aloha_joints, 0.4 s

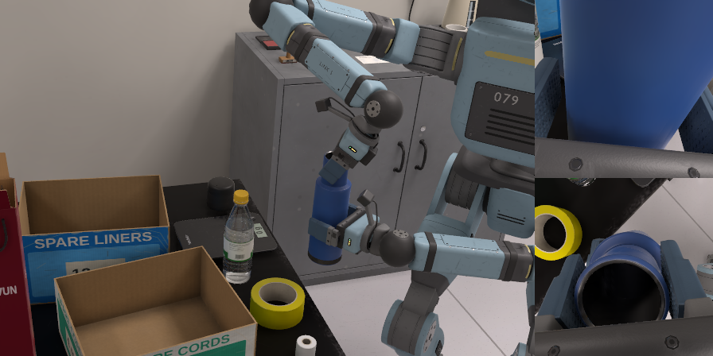R joints 114 51 -118 121 82 -100 146, 502 -343 271, 8 -49 -87, -99 -17 0, 56. L joints 46 -11 -67 64 123 -37 96, 499 -342 147, -19 -98 0, -98 19 0, 94. Torso joints 281. Camera 1768 85 966, -80 -36 -48, -45 89 6
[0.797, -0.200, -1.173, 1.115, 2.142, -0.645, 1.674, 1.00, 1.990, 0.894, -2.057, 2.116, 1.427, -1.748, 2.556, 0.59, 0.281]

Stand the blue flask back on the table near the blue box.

[0.797, -0.199, -1.173, 1.117, 2.141, -0.644, 1.675, 1.00, 2.009, 0.931, -2.078, 2.113, 1.438, -1.759, 2.579, 0.49, 0.281]
